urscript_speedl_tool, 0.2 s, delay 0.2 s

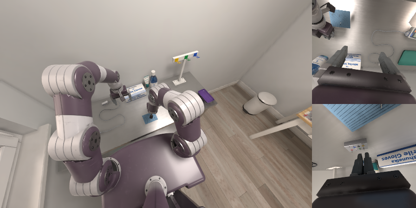R -31 809 509, -4 74 68, -100 0 -6, 8. L -227 605 402, 0 100 0, -94 0 -33, 94. Camera 857, 0 85 53, 100 0 0

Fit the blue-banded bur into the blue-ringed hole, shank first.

speedl(in_tool([0.003, 0.002, -0.001, 0.00, 0.00, 0.00]), a=5) # right
rq_move(230) # right
speedl(in_tool([0.000, 0.000, 0.000, 0.00, 0.00, 0.00]), a=5) # left
rq_move(0) # left
